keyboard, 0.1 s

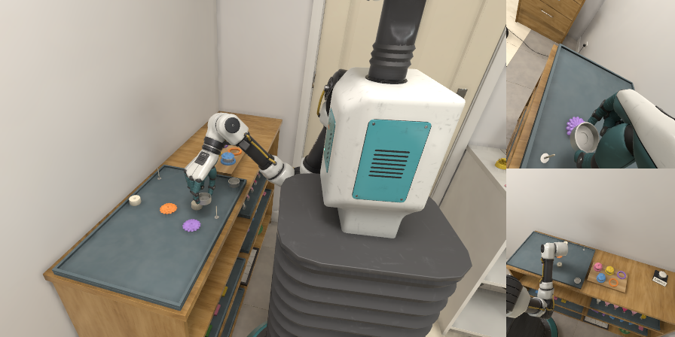R -130 542 717, -1 100 -2, -56 -2 -83, 24, tips 15 19 124, 15 74 125, 7 43 71, -10 41 63, -22 40 57. Base. Camera 650, 2 52 85, 100 -4 0

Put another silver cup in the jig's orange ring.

> w8 e1 x15
